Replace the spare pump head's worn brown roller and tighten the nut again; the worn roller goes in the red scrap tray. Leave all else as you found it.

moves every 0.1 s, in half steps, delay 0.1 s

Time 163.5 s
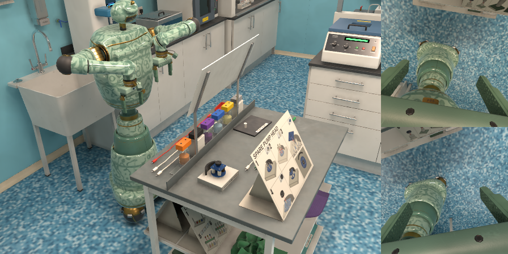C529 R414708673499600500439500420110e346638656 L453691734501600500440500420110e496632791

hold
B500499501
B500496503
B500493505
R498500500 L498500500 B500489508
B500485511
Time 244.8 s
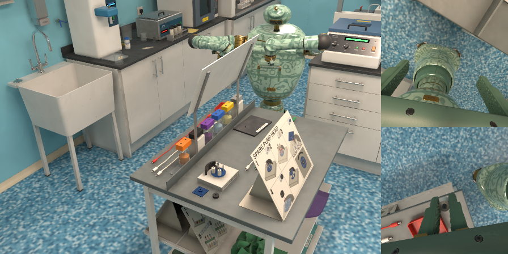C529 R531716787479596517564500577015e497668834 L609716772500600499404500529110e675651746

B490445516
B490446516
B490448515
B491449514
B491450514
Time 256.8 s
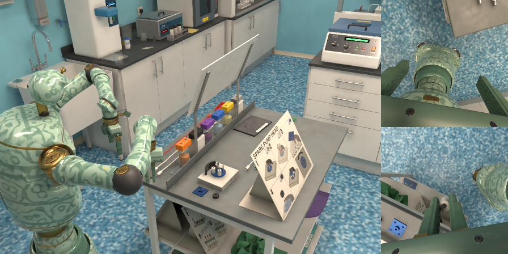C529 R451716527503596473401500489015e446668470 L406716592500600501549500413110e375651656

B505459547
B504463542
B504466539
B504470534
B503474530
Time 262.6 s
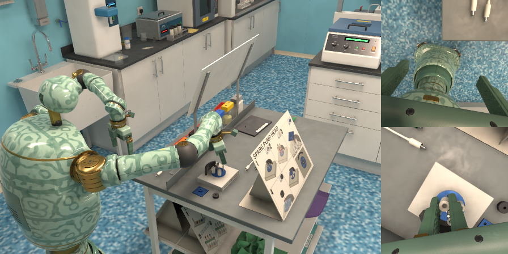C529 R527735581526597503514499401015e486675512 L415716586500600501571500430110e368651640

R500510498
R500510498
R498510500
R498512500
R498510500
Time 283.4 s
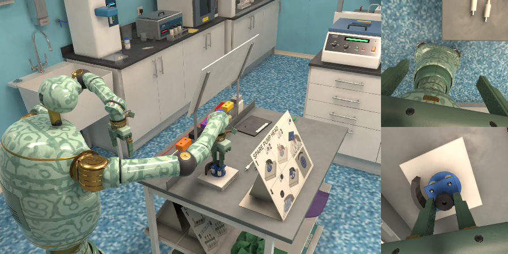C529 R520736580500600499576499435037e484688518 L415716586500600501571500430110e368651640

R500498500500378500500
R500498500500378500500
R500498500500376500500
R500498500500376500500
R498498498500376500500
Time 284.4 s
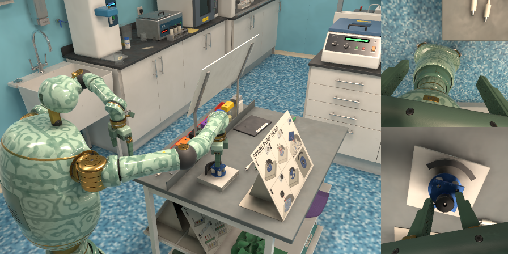C529 R520736580500600499503501600036e485680517 L415716586500600501571500430110e368651640

R500498498500376500500
R500498500502376500500
R498498500502378500500
R498498500500378500500
R498498500500378500500
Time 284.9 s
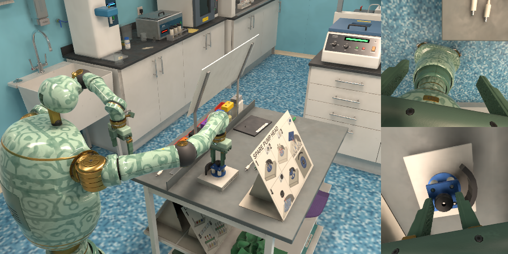C529 R520736580500600499411500547036e485677517 L415716586500600501571500430110e368651640

R500498500500376500500
R500498498500376500500
R498498500500378500500
R498498500500378500500
R498498500500378500500
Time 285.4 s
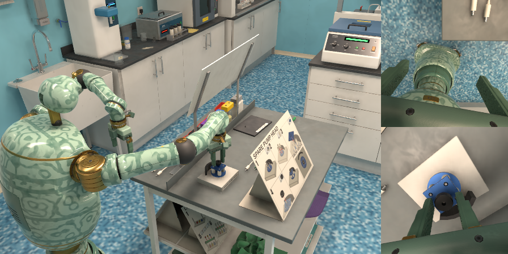C529 R520735580500600499414499450036e485675517 L415716586500600501571500430110e368651640

R500498498500394500486
R500498498500478500500
R500498498500566500500
R500500498500614500500
R500500498500624500500e502516498
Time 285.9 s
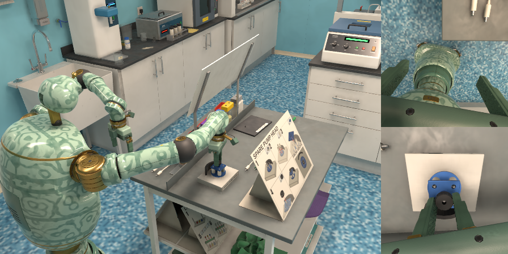C529 R520735580500600499452499412026e485674517 L415716586500600501571500430110e368651640

R500500498500624500500
R498500498500622500500
R499500496500624500500
R497500495500624500500
R497500495500624500500
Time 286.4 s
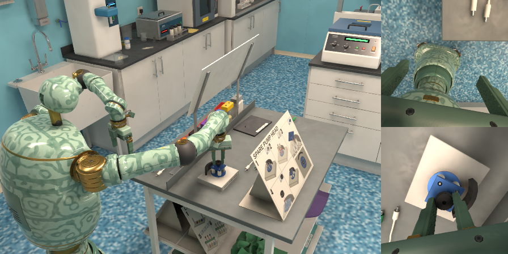C529 R520735580500600499400500505026e485676517 L415716586500600501571500430110e368651640

R497500495500624500500
R494500497500624500500
R494500497500624502500
R494500497500624502500
R492500497500624502500
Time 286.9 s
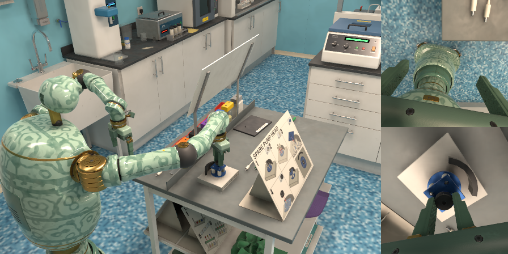C529 R521735580501600499461501592026e485679517 L415716586500600501571500430110e368651640

R492500499500624502500
R492500499500622502500
R494500499500622502500
R494500501502622502500e500522502
R494500501502624502500
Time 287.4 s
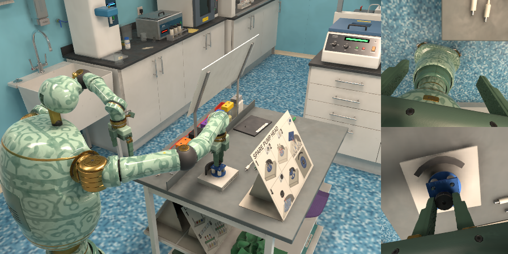C529 R521735579500600499566501575026e485682517 L415716586500600501571500430110e368651640

R494500501502624502500
R496500501500622500500
R496500501500622500500
R498500502502624500500
R498500502502614500500
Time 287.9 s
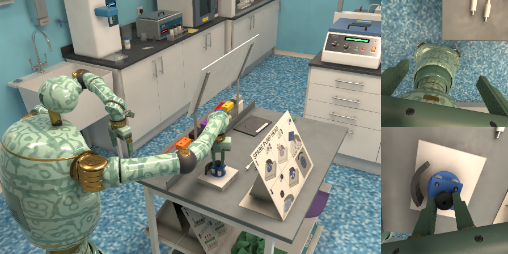C529 R520735579500600499596499473026e485686517 L415716586500600501571500430110e368651640

R498500502500572500500
R500500502500530500500
hold
hold
R500500502502448500510
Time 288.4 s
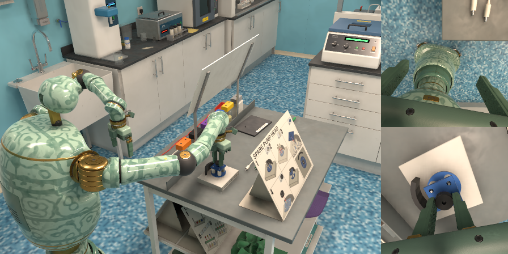C529 R520735579500600499567499426026e484688518 L415716586500600501571500430110e368651640

R500500502502398500500
R500500500500376500500
R498498498500378500500
R498498498500376500500
R500498500500376500500
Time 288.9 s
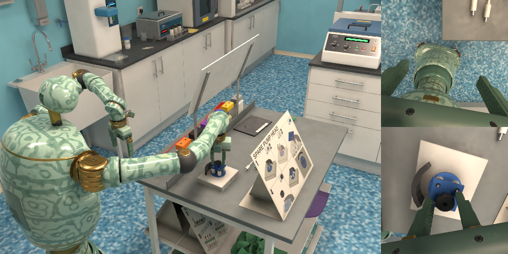C529 R520736580499600499600500496036e485685517 L415716586500600501571500430110e368651640

R500498500500378500500
R498498500502378500500
R498498500502376500500
R498498500500378500500
R500498500500378498500
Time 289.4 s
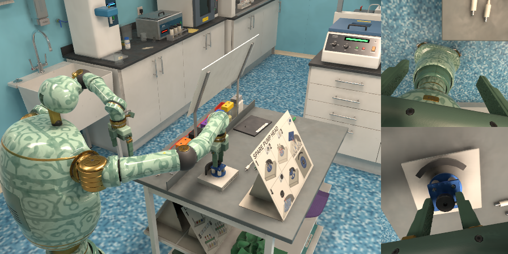C529 R520736579500600499546501589036e485681517 L415716586500600501571500430110e368651640

R500498500500376500500
R500498498500378500500
R498498500500378500500
R498498500500376500500
R498498500500376500500
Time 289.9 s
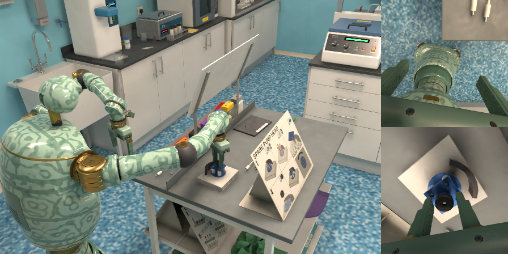C529 R520736579500600499441501581036e485678517 L415716586500600501571500430110e368651640

R500498500502378500500
R500500500500378500500
R500498500500378500500
R498498500500376500500
R498498498500376500500
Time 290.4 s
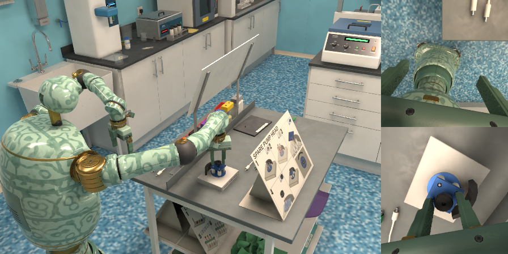C529 R520736580500600499400500493036e485675517 L415716586500600501571500430110e368651640

R500498498500378500500
R500498500500378500500
R500498500500394500485
R498500500500476500500
R498500500500566500500
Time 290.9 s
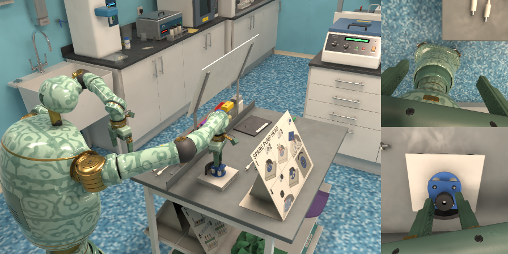C529 R520736580500600499462499408034e485673517 L415716586500600501571500430110e368651640

R498500500500614502500e500512500
R498500498500624500500
R498500498500624500500
R498500498500624500500
R498500498500622500500
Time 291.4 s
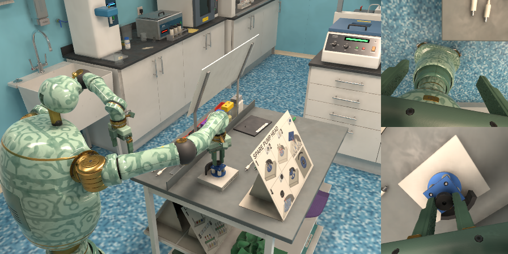C529 R520736580500600499408500462026e485675517 L415716586500600501571500430110e368651640

R496500497500624500500
R496500497500624500500
R496500497500622500500
R496500497500624500500
R494500497500624500500e502520498
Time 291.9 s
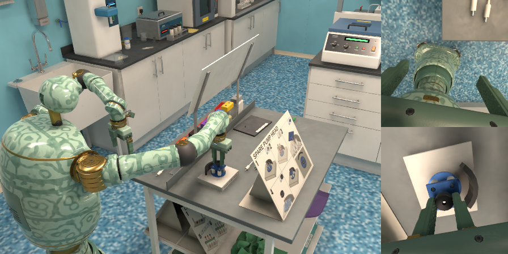C529 R520736580500600499418501558026e485677517 L415716586500600501571500430110e368651640

R494500497500622500500
R494500499502622500500
R494500499502624500500
R494500499502624502500
R494500499502624502500
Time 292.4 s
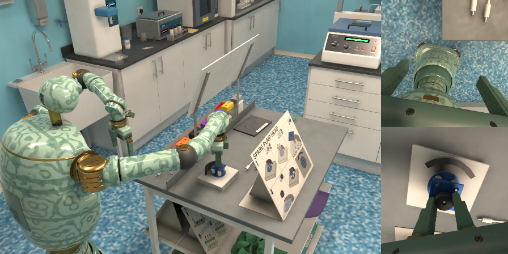C529 R520736580501600499516501599026e485681517 L415716586500600501571500430110e368651640

R494500499500622502500
R496500499500622502500
R496500501500624500500
R496500501500624500500
R496500501502622500500
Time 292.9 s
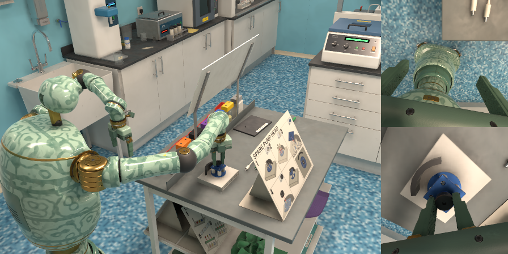C529 R520736579500600499599500517026e485684517 L415716586500600501571500430110e368651640

R496500501502622500500
R498500500500614500500
R498500500500574500500
hold
R498500500502504500500
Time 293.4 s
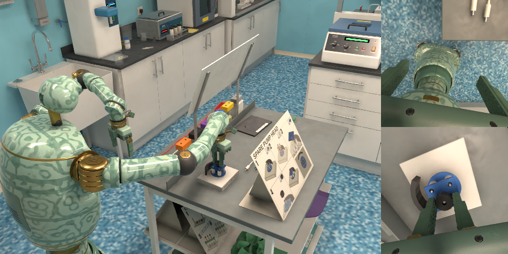C529 R520736579500600499569499428026e485688517 L415716586500600501571500430110e368651640

hold
hold
R498500500500450502510
R498500500500400502500
R500498500502378500500
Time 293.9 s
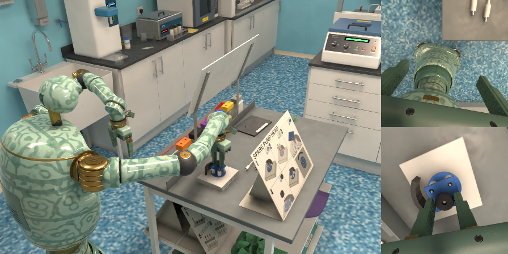C529 R520736579500600499576499436036e485687517 L415716586500600501571500430110e368651640

R500498500502378500500
R500496500500378500500
R498498500500376500500
R498498500500376498500
R500498500500376498500
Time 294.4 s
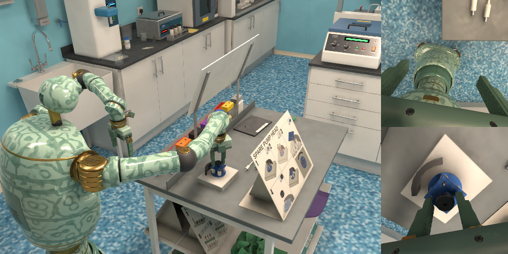C529 R520736580499600499592501540036e485683517 L415716586500600501571500430110e368651640

R500498500500376500500
R500498500500376500500
R498498500500378500500
R498498500500378500500
R498498500500376500500
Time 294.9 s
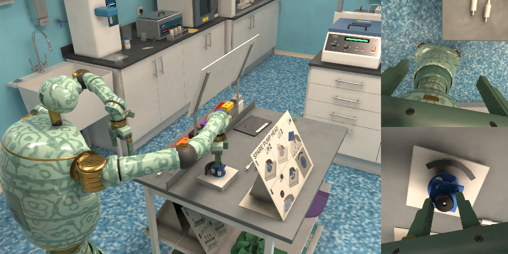C529 R520736580500600499515501599036e485680517 L415716586500600501571500430110e368651640

R500498500500376500500
R500498498500378500500
R500498500500376500500
R498498500500378500500
R498498500500378500500
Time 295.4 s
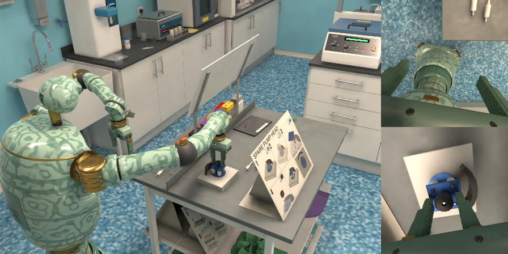C529 R520736580500600499417501556036e485677517 L415716586500600501571500430110e368651640

R500498498500378500500
R500498500500378500500
R500498500500376500500
R498498500500376502500
R498498498500376502500
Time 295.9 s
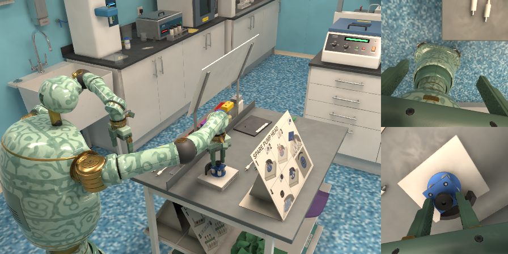C529 R520736580501600499419500441036e485674517 L415716586500600501571500430110e368651640

R500498498500394500485
R500498500500476500500
R498500500500566500500e502512500
R498500500500614500500
R498500500500624500500
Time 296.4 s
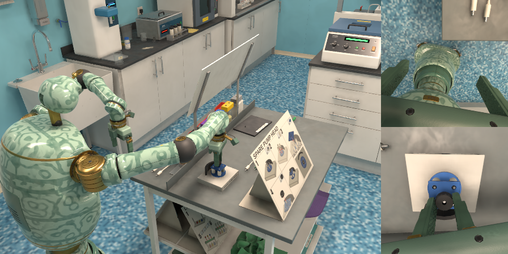C529 R520736580500600499452499412026e485674517 L415716586500600501571500430110e368651640

R498500498500626500500
R498500498500624500500
R498500498500624500500
R496500497500624500500
R496500497500624500500
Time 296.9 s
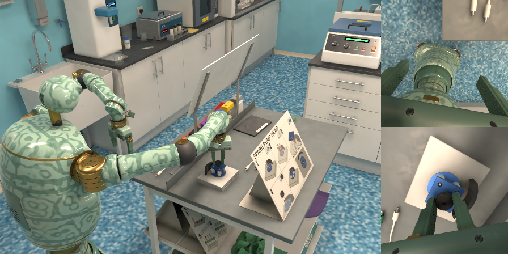C529 R520736580500600499400500505026e485676517 L415716586500600501571500430110e368651640

R496500497500622500500
R496500497500622500500
R496500497500624500500
R494500499500624502500
R494500499500622502500
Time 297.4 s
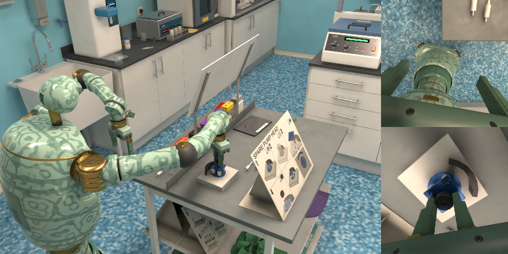C529 R520736580500600499462501592026e485679517 L415716586500600501571500430110e368651640

R494500499500624502500
R494500499500624500500
R494500499500622500500e500522500
R496500499502622500500
R496500499502622500500
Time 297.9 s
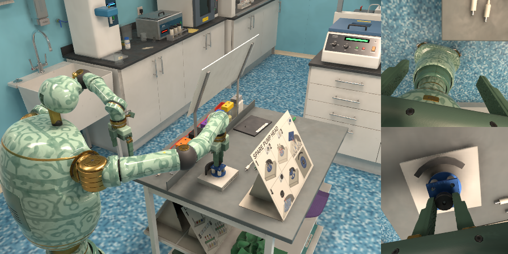C529 R520736579501600498567501574026e485682517 L415716586500600501571500430110e368651640

R496500501502624500500
R496500501500624500500
R496500501500622500500
R496500501502624500500
R498500500502616500500
